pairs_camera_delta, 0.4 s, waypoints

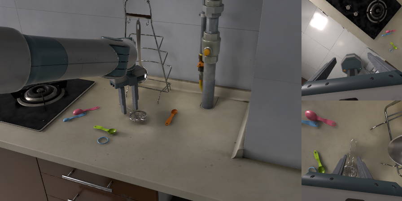R -84 31 1363, 3 86 51, 83 -31 47, 42. L -667 -171 975, 3 86 51, 92 -23 31, 128. Camera 751, -4 -86 -51

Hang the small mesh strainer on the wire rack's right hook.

R: position x=+1 y=+11 z=+7 rotation rx=+0.1 ry=+0.1 rz=-0.1 | L: position x=+0 y=+0 z=+0 rotation rx=+0.1 ry=+0.0 rz=+0.0
